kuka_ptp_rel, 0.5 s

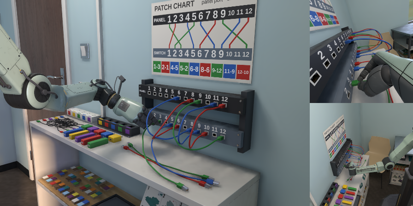R joints -96 31 57 -60 -85 153, 225 663 119, 45 65 -62, 82 -57 0, 0, tips 14 49 147, 22 66 151, 8 54 76, -14 51 68. Torso joints 704. Base. Camera 698 -254 411, -45 87 -20, 89 45 0

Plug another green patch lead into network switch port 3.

PTP_REL {A1 -1.47, A2 -4.91, A3 11.15, A4 0.28, A5 -3.94, A6 -5.25}
GRIP(17.5)
SET_thumb({thumb_x -2.8, thumb_y -44.4, thumb_z 14.3})
SET_index({index_x -8.4, index_y 45.8, index_z 15.9})
SET_middle({middle_x 0.0, middle_y -1.1, middle_z 10.2})
SET_ring({ring_x 0.1, ring_y -2.1, ring_z 9.5})
SET_base({forward 0.3, left 0.0, turn_left -0.01})
